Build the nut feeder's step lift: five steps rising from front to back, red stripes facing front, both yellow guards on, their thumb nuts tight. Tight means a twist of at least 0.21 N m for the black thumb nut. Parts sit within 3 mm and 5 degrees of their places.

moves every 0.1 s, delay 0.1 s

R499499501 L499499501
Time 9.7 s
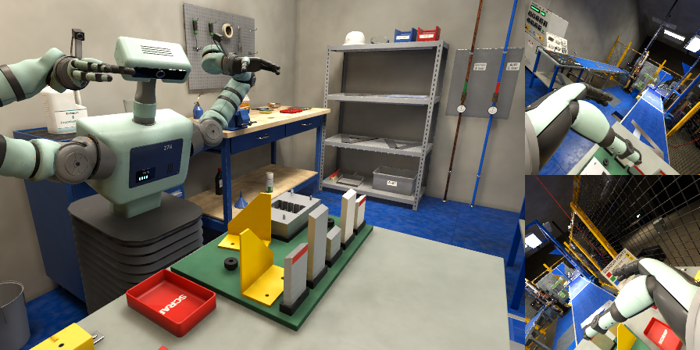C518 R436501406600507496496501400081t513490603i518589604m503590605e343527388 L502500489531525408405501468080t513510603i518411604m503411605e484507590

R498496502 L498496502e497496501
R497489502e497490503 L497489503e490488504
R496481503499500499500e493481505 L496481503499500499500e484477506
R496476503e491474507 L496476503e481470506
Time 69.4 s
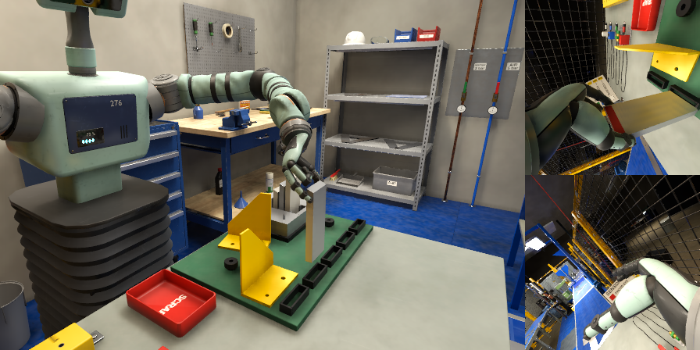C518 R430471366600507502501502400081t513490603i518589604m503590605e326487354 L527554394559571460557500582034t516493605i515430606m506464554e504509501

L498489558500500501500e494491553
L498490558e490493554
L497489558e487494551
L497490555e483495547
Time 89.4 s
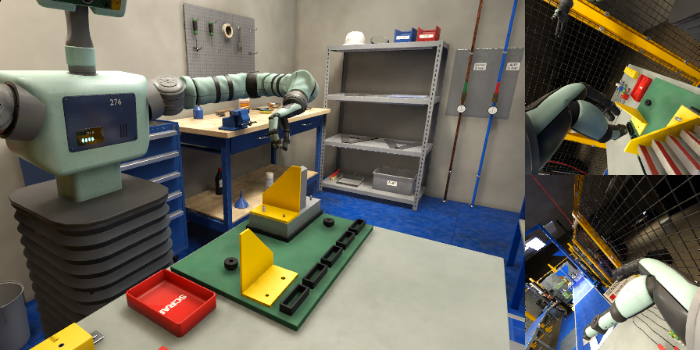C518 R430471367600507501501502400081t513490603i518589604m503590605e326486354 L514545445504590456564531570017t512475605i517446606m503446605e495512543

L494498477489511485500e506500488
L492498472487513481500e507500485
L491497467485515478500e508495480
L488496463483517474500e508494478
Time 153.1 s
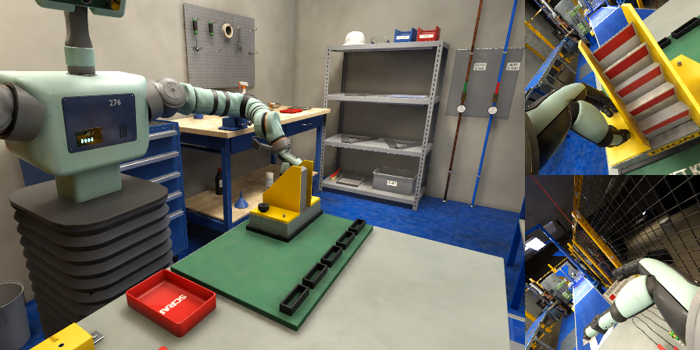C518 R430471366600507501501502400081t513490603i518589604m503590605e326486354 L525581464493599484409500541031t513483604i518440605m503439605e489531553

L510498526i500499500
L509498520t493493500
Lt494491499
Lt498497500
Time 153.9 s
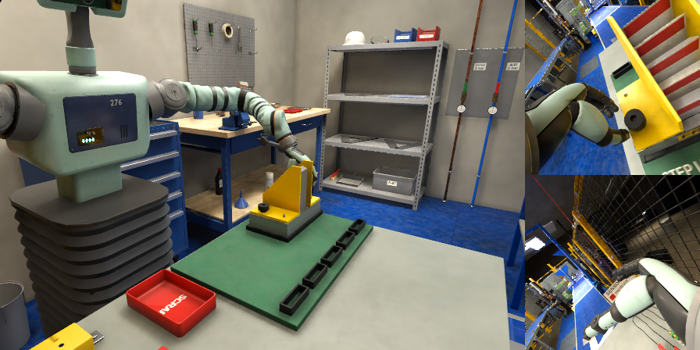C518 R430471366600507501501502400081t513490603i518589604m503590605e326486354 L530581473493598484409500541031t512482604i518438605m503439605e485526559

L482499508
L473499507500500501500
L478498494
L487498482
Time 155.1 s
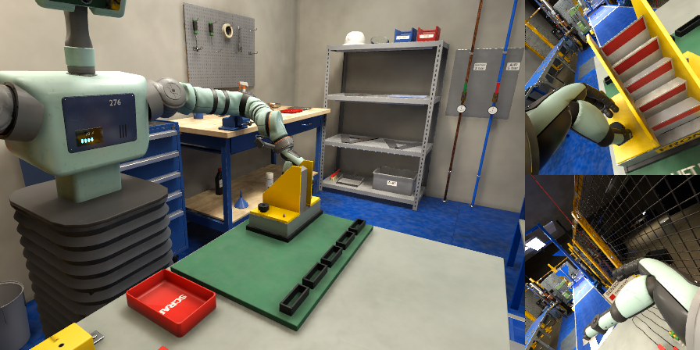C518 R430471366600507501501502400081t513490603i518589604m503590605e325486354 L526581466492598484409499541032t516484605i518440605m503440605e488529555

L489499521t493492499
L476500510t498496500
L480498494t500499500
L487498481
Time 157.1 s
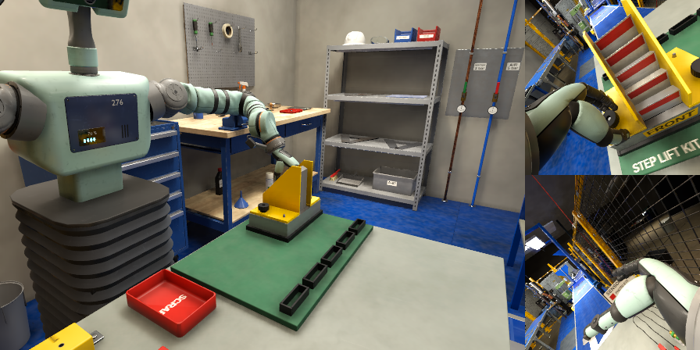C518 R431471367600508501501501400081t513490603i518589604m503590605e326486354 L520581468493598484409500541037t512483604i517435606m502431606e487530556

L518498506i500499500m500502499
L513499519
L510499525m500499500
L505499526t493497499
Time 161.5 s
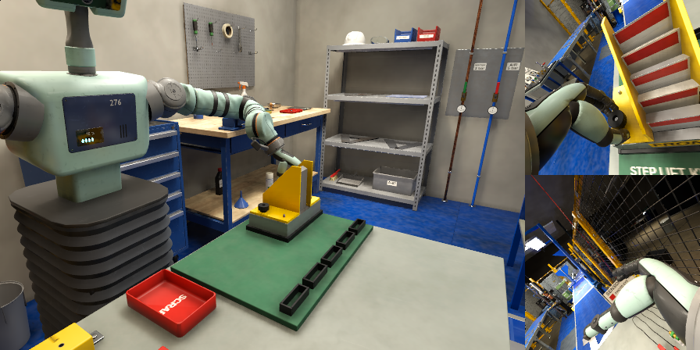C518 R430471366600507501501502400081t513490603i518589604m503590605e326486354 L523581469498598482400500509031t513483604i518438605m503439605e488533554

hold
hold
hold
hold
L500499500
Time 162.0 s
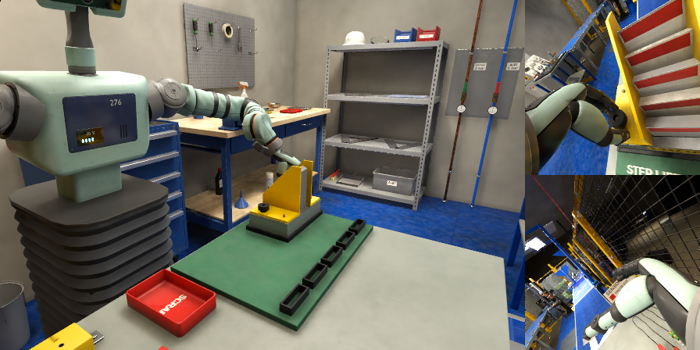C518 R430471366600507501501502400081t513490603i518589604m503590605e326486354 L523581470500599483400500500031t513483604i518438605m503439605e489535552

hold
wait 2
L500499501t500495500i500505500m500505500
L500499502
Li500505500m500505500
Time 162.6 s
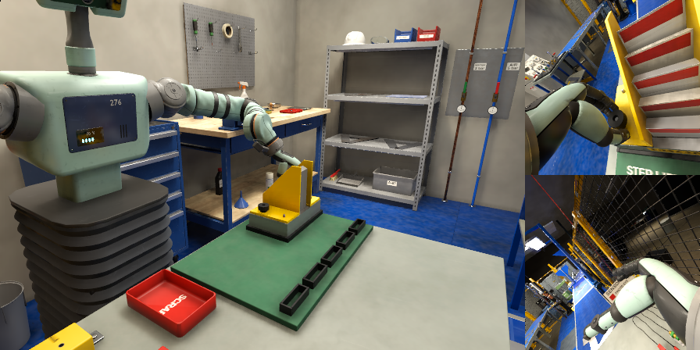C518 R430471366600507501501502400081t513490603i518589604m503590605e326486354 L524582470500599483400500500030t513482604i518439605m503440605e489535552

Lt500496500i499500500m500505500
Lt500498500m500501500
Lt501489497i500509498m500504498
Lt502480493i500516495m500507497
Lt502479493i500517495m500508497
Lt502479493i499517495m500508497
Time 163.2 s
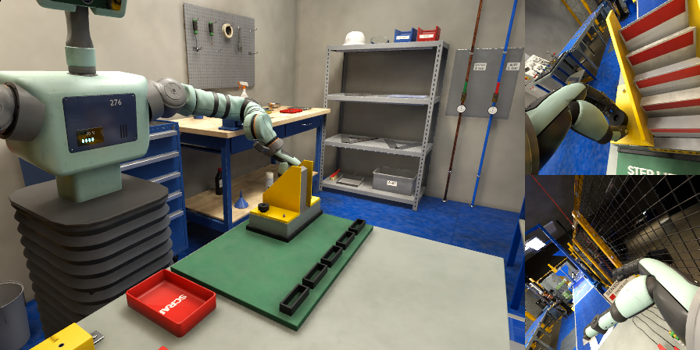C518 R430471366600507501501502400081t513490603i518589604m503590605e326486354 L524582470500599483400500500020t513476604i518442605m503444605e489535552

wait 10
L498498500500502500500
L499498501500514500500
L500498501500526500500t502478491i499517494
L500498501499531500500t501474490i499520493m501508497
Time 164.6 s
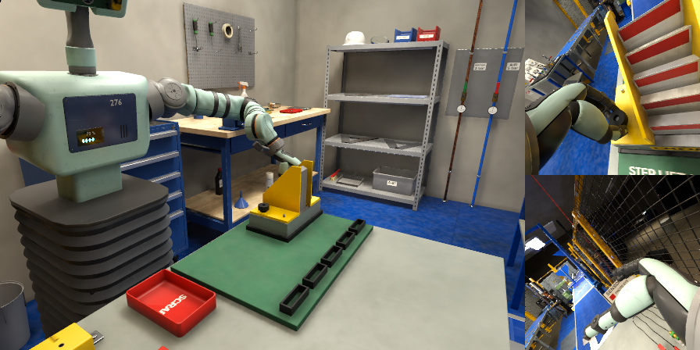C518 R431471366600507501501502400081t513490603i518589604m503590605e326486354 L524582470498599483400500509020t514476604i518443606m503446605e488533554

L499498500499532500500t499472488i500522492
L500498500500532500500t498471487i500524491m501508497
L500498500500532500500t496472487
L500498500499532500500
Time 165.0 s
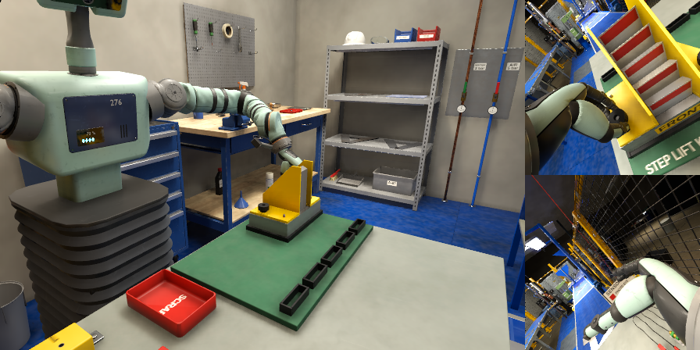C518 R430471367600507501501502400081t513490603i518589604m503590605e326486354 L524582470491599485413499549018t518475604i518442606m503447604e485528559

L500497499499530500500
L499497499499519499500t492472487
hold
L498497500500502500500t489472487m502505498
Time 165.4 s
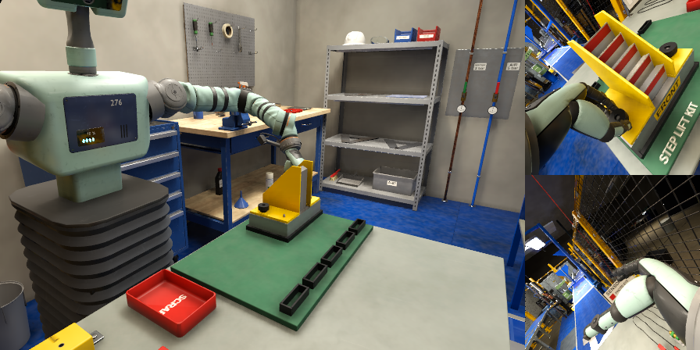C518 R431471367600508501501502400081t513490603i518589604m503590605e326486354 L525582470486598490443501582016t522475604i517443606m502449604e485526559

hold
Lt488472487
Lt492477491i500518494m501504499
Lt496492498i500506499m500501500
Lt500501500i500499500m500499500
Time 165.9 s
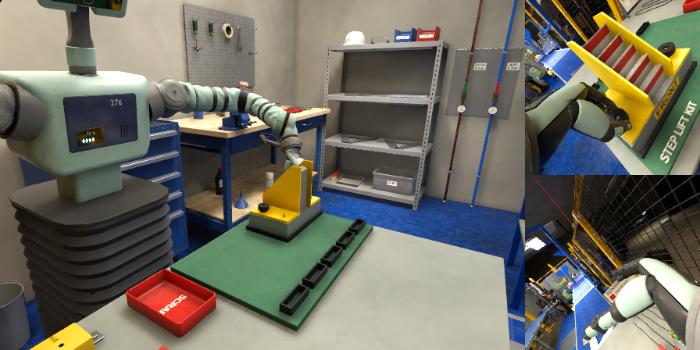C518 R431471367600507501501502400081t513490603i518589604m503590605e326486354 L525582470486598490444501583017t522475604i518442606m503448604e485526559

Li500499500
Lt499502500i500499500m500498500
Lt499502500i500498500m500497500
Lt498506500i500495499m500493500
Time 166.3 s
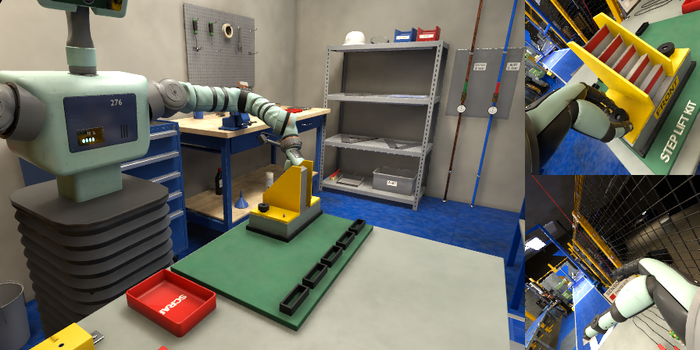C518 R431471367600507501501502400081t513490603i518589604m503590605e326486354 L525582470486598490444501583022t522477604i517440606m502447604e485526559

Lt494507500i500494499m501491500
Lt493505501i500498500m501491501
Lt494503500i500501500m501496501
Lt496501500
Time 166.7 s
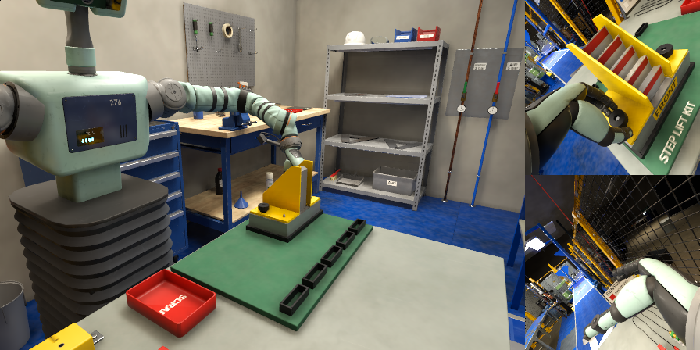C518 R430471366600507501501502400081t513490603i518589604m503590605e326486354 L524582470486598490444501583035t516484605i517435605m503437605e485526559

Lt497500500
hold
hold
L498488501t500506500i500495500m500494500
L497477502500498500500t500512500i500489500m500489500
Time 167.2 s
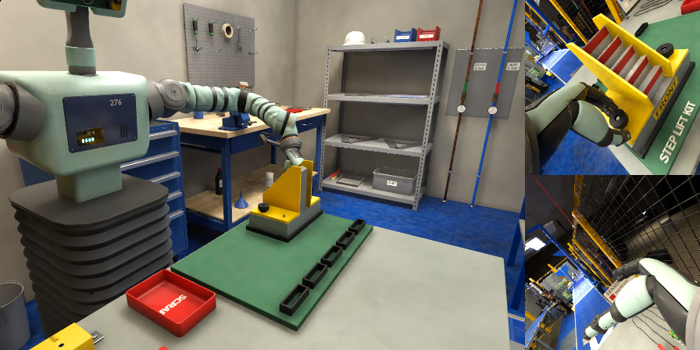C518 R430471366600507501501502400081t513490603i518589604m503590605e326486354 L524582470486598490444500583034t513484605i517437605m504437605e485526559

L491469506500495500500t500512500i500488500m500488500
L484463510500492500500
L479461513500488500500
L476462515500486501500m500499500
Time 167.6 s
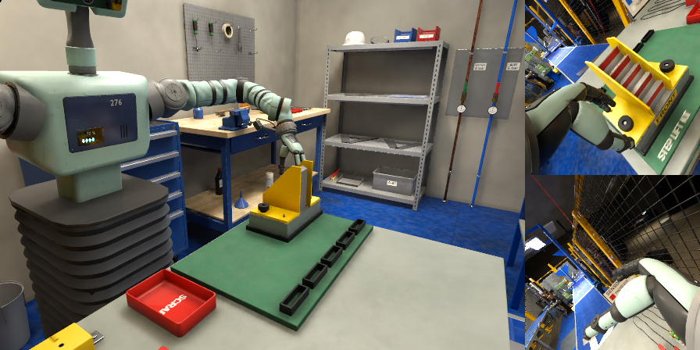C518 R431471366600507501501502400081t513490603i518589604m503590605e326486354 L522571472487598489440501580055t513494605i517426605m503426605e482515562

L476463515500487501500
L478466514500488501500
L482472512500490501500
L486479509500492500500
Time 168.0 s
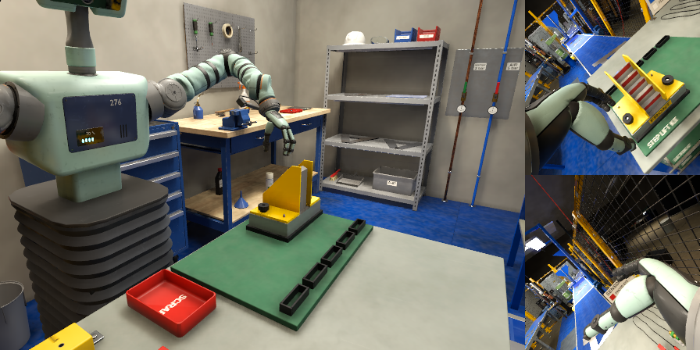C518 R430471367600507501501502400081t513490603i518589604m503590605e326486354 L511553479489598486424501565060t513497605i517424605m503424605e470490565

L492488505e487487500
L497495502500499501500e498500501
L500499501
hold
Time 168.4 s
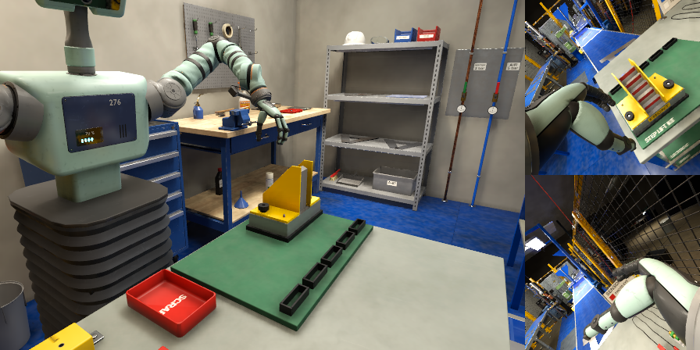C518 R430471366600507501501502400081t513490603i518589604m503590605e326486354 L508548481490598486419500559060t513497605i517424605m503424605e463482565

hold
hold
hold
hold
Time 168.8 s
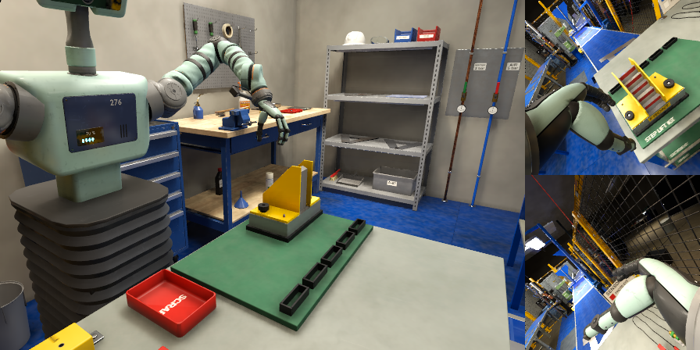C518 R430471366600507501501502400081t513490603i518589604m503590605e326486354 L508548481490598486419500559060t513497605i517424605m503424605e463482565

hold
hold
hold
hold
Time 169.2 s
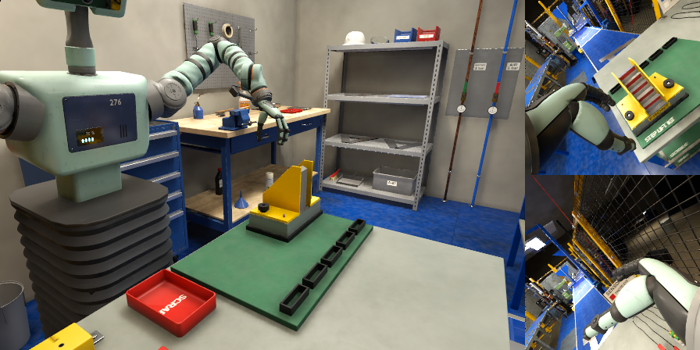C518 R430471366600507501501502400081t513490603i518589604m503590605e326486354 L508548481489598486419500559060t513497605i517424605m503424605e463482565

hold
hold
hold
hold
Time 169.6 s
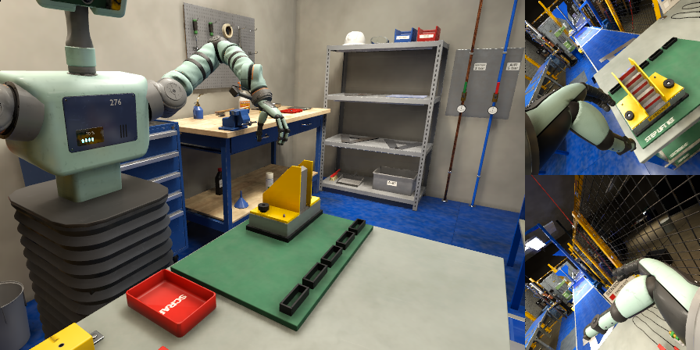C518 R430471366600507501501502400081t513490603i518589604m503590605e326486354 L508548481489598486419500559060t513497605i517424605m503424605e463482565

done
